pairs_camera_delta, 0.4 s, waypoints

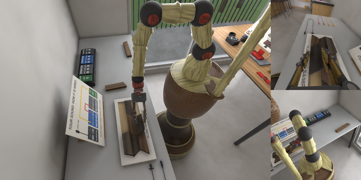R 30 196 962, 5 100 -8, -97 3 -25, 47. Base. Camera 960, 0 -64 -77

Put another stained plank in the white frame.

position x=+0 y=+7 z=+7 rotation rx=+0.1 ry=+0.0 rz=+0.7 grip=-8
